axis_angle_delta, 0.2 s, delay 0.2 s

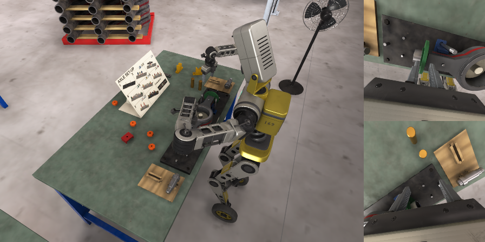R 397 -308 989, 5 -9 -100, -36 -93 6, 74. L 323 186 977, 0 0 -100, 0 -100 0, 24. Base. Camera 12 930 1933, 29 -61 -74, -90 -43 1

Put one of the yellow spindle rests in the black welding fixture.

right position: 5.5 -8.1 -2.4; rotation: -0.19 -0.27 -0.95 14.0
left position: 0.0 0.0 1.5
base: 0.0 0.0 0.0
